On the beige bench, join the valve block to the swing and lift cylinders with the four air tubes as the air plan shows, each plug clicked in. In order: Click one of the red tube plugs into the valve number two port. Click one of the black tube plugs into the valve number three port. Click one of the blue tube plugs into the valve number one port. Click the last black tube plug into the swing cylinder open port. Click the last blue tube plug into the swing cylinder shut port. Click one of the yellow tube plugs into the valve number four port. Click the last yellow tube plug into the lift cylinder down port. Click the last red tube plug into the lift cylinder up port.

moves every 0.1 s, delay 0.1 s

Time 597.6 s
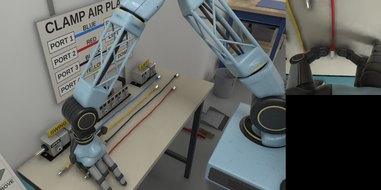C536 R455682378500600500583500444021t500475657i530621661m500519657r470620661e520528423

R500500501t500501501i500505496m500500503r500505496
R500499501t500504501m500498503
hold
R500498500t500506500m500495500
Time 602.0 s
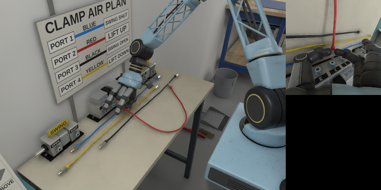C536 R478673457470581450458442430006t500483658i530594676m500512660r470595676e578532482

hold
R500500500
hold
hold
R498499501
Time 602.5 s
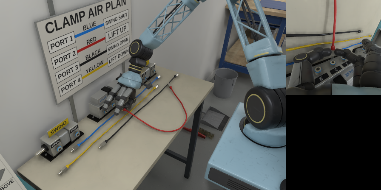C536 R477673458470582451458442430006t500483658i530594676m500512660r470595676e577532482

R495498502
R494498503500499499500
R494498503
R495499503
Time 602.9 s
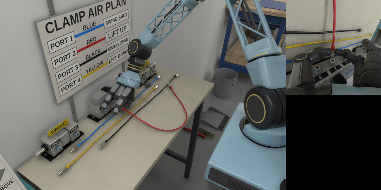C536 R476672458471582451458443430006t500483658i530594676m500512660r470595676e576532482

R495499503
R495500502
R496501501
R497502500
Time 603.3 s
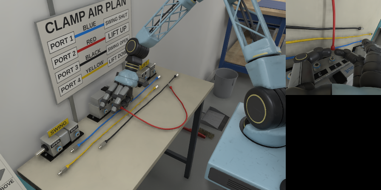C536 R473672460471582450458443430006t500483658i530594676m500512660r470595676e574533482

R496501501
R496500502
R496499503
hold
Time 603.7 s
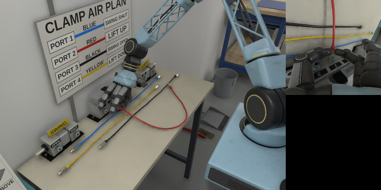C536 R472673460471582450458443430006t500483658i530594676m500512660r470595676e573534483

hold
R496500503
R494500504
R493500505
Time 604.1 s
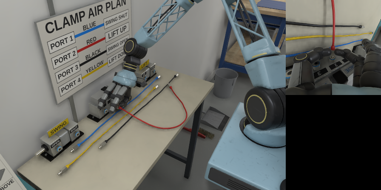C536 R471673461471582450458443430006t500483658i530594676m500512660r470595676e573534483

R493499505
R492500506
R492500506
R494500505
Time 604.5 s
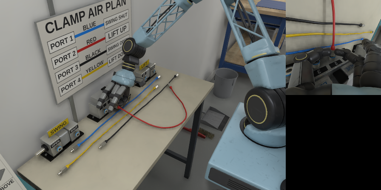C536 R470673461471582450458443430006t500483658i530594676m500512660r470595676e572535483

hold
R497500503
R499500501
R501500500
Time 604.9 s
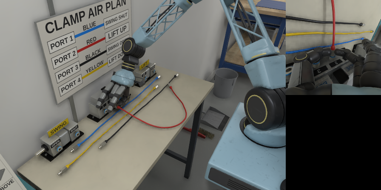C536 R470673462471582450458443430006t500483658i530594676m500512660r470595676e572535483

R503500499
hold
hold
R501500500t500511493m500481488
R500500500t500504498m500493497
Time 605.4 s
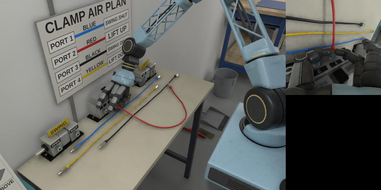C536 R470673462471582451458443430006t500483658i530594676m500512660r470595676e572535483

Rt500499500m500500501
Rm500501500
Rt500499500
Rt500499500m500501500
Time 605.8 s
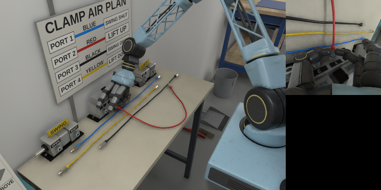C536 R470672462471582450458443430008t500482658i530594676m500513661r470595676e572535483

Rt500496500i500504498m500504500r500504498
Rt500492500i500512494m500509499r500512494
Rt500490500i500516491m500513499r500519489
Ri500521488m500510499r500519488
Rt500496500i500514491m500505500r500516489
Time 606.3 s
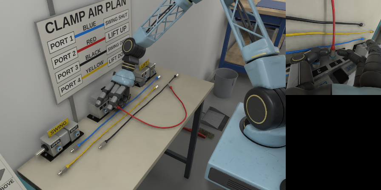C536 R470673462471582450458443430025t500474658i530606670m500523660r470608669e572535483

Ri500511492r500512491
R501497502i500508494r500508493
R505492504r500505496
R514485507
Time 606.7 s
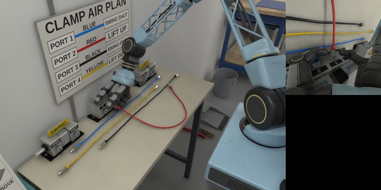C536 R470672462471582450458443430031t500472658i530621660m500526660r470622659e572535483

R526478509501500500500i500502498r500502499
R535477515502500499500e526475482
R540482526504500497500e524476481
R541491537506500496500
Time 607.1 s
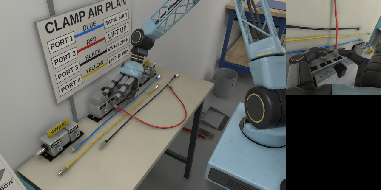C536 R482664467471583453457445428031t500472658i530624657m500526660r470624658e581527478

R540496545507500495500r500501499
R539498547507500495500
R537499548507501495500
R537500549507501495500
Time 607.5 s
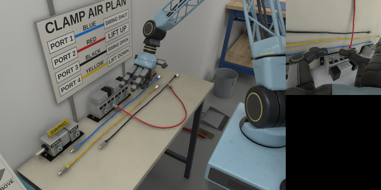C536 R498662485476589461454454424031t500472658i530625657m500526660r470623658e589521473

R537500548508501495500r500502498
R537500548508500494500
R537499548508500494500
R537500549508501495500
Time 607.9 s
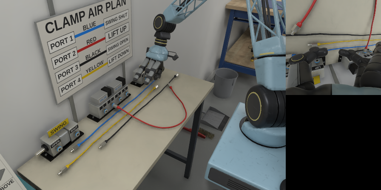C536 R514662505482594471451466420031t500472658i530625657m500526660r470623659e594519472

R537500549508501495500
R537501548508501495500
R535504547507501495500
R533508542506501496500
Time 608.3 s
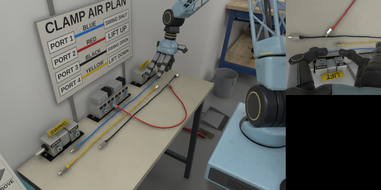C536 R530662525488597481448477418031t500472658i530625657m500526660r470623659e597520472

R527512534504500497500
R518514524503500499500
R511512514
R506508507
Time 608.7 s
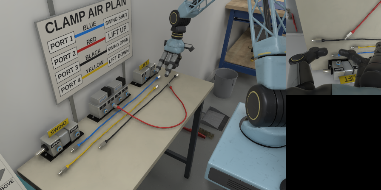C536 R540667538490598485447482417031t500472658i530625657m500526660r470623659e600523477

hold
hold
hold
R498504501
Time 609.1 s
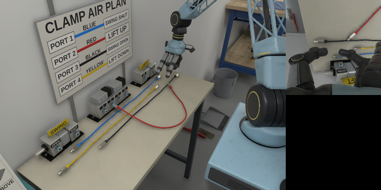C536 R541668539490598486447483417031t500472658i530625657m500526660r470623659e600525478

R496510503
R494516504500500499500
R494519504
R495521503
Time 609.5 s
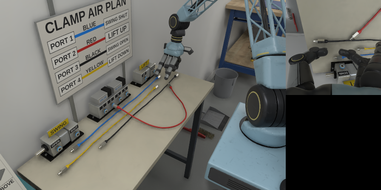C536 R539673540491599485447483417031t500472658i530625657m500526660r470623659e599527481

R497520502
R499515501
R499509500
R502504498
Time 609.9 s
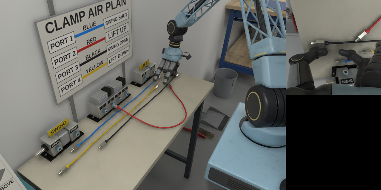C536 R538680541491599485447483417031t500472658i530625657m500526660r470623659e596532485

R504501497
R508499495
R511500493
R511500493
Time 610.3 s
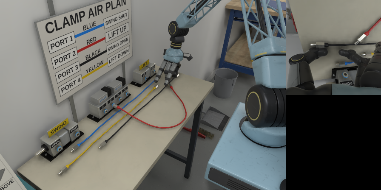C536 R541681540491599486447483417031t500472658i530625657m500526660r470623659e597531485

R509498495
R505487498500502500500
R502475500500506499500
R502472500500519498500
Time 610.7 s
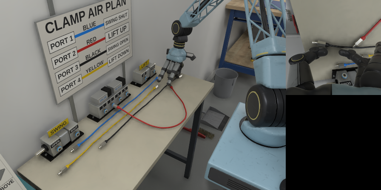C536 R544678538491599486445483418031t500472658i530625657m500526660r470623659e600529482

R504477499500532497500
R507482498501539496500
R508483498501540495500
R508484498501540495500
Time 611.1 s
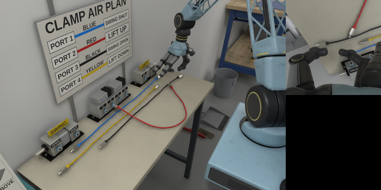C536 R546668538491599491414488451031t500472658i530625657m500526660r470623659e596520473

R509485499501540495500
R511486499501539496500
R511489501501539496500
R508498504501538495500
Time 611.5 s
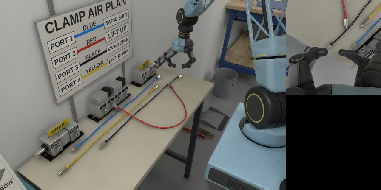C536 R550662538494600497400494507031t500472658i530625657m500526660r470623659e589514464

R504508506501536495500
R501513507501531496500
R500513507501524497500
R499512506500515498500
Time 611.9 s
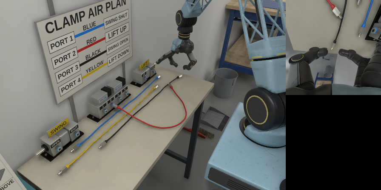C536 R552665540499600500416499554031t500472658i530625657m500526660r470623659e581514462

R498511505500506499500
R499507503
R500502501501500500500
hold
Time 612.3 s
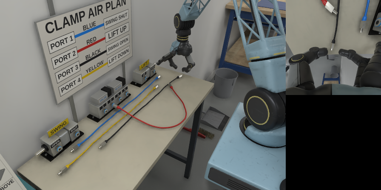C536 R551669542501600500421501561031t500472658i530625657m500526660r470623659e577517465

hold
R500506499500502500500
R500512499500505500500
R499518499500509500500
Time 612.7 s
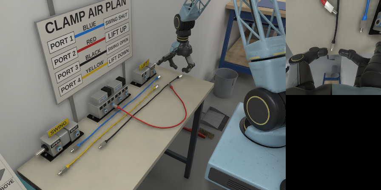C536 R551670542500600500422500563031t500472658i530625657m500526660r470623659e577517465

R499521500500511501500
R500521500
R500517500500503500500
R500512499
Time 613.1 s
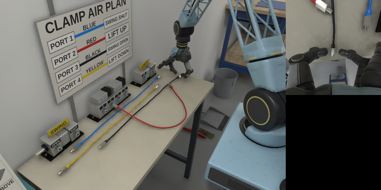C536 R551679542500600500430500571031t500472658i530625657m500526660r470623659e574521469

R499507500
R500503500
hold
hold
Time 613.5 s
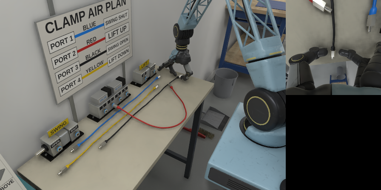C536 R551681542500600500431500572031t500472658i530625657m500526660r470623659e573523471

hold
R501500501t500502500m500498500r500502498
Rt500505500m500495500
hold
R500499500t500504500m500495500
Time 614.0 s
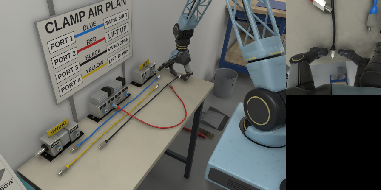C536 R551682542500600500430500572026t500474658i530625657m500523660r470622659e573523471

Rt500503500m500495500
Rt500503500m500495500
R500499500t500503500m500495500
Rt500504500m500495500
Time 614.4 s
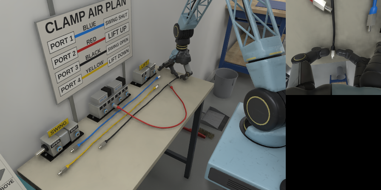C536 R551681542500600500430500572016t500478658i530625657m500518660r470622660e573523471

Rt500504500m500495500
Rt500504499m500495500
Rt500505499m500495500
Rt500502498i500500501m500496498
R500499500t500502498i500497503m500495497r500501499
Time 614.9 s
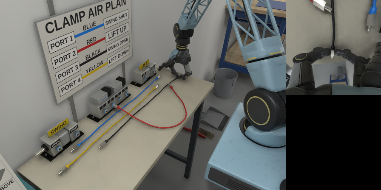C536 R551681542500600500430500572008t500482658i530625657m500513661r470622660e573523471

R500496500t500503498i500495504m500494497r500499500
R501492499t500504498i500493506m500494497r500499501
R502486495500499501500t500505498i500494505m500493496r500499500
R503482490500496502500i500495504m500492496r500501499
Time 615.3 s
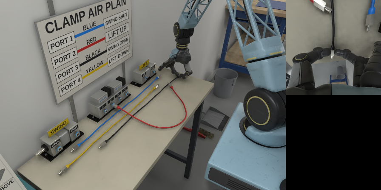C536 R551679542500600500430500572007t500481658i530620661m500512660r470618663e574522470

R504483487499488505500t500506497i500495504r500499500
R505486485498479508500i500496503m500491495r500495504
R506489486498474510500t500506497i500496503m500490494r500494505
R505491486498473511500t500507497i500497502m500489494r500494505
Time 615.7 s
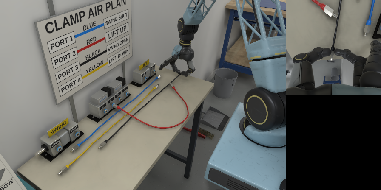C536 R553673537494600499420496559007t500482658i530615665m500512660r470618663e583517466

R504492486498474511500
R505493487498473511500t500507496i500497502m500487493r500499500
R506492486498471512500
R506492486497470512500t500508495i500496502m500486491r500500499
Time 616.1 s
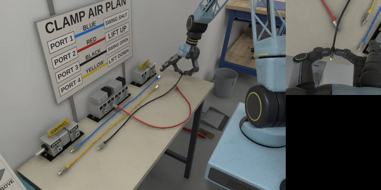C536 R554669531481598492405483525007t500482658i530612667m500512660r470612667e599515466

R506492485497467513500t500509495m500485491r500496503
R505492483497463515500i500497502m500484490r500494504
R506492481497461516500
R506491480496459517500t500510494i500497502m500483489
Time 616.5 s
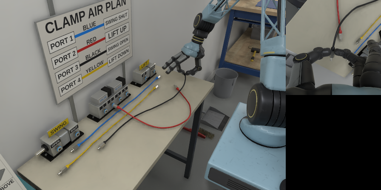C536 R556666524470593478408466479007t500482658i530608669m500512661r470610669e614517469

R505491478496459517500m500482489r500497502
R505490474496460516500
R501487465497468512500t500511494i500497501m500481488r500496502
R494484453498483507500
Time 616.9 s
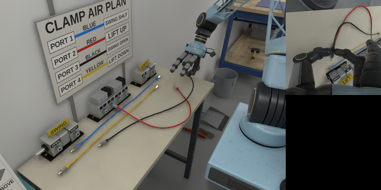C536 R558661514469584457445446436007t500482658i530605671m500512661r470605671e627523474

R483485446t500512493i500497502m500480487
R470490447t500513493i500497502m500479486r500498501
R457496456
R448501464t500514492i500497502m500478485r500497502e473495500
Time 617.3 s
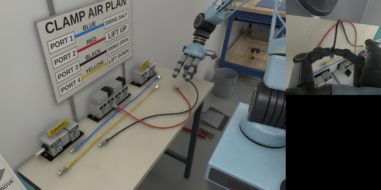C536 R552656494470582451458443429007t500482658i530602673m500512660r470602673e625517465

R444505470
R441507474t500514491i500497501m500476483r500496502
R440509477
R440509478500500501500
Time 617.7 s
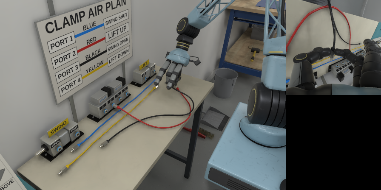C536 R529657481471582451458443430006t500482658i530599675m500512660r470599675e613516468

R440510478t500515491i500498501r500497501
R440510478
R443513479
R450517482
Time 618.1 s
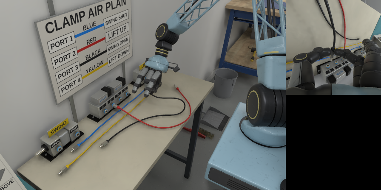C536 R505661472472582450458443430006t500482658i530596676m500512660r470595676e599521475

R459519490
R470521498
R479519504
R488514505
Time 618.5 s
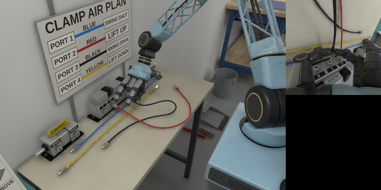C536 R487669467472582450458443430006t500482658i530596676m500512660r470595676e585529481

R493507504
R497503502
hold
hold
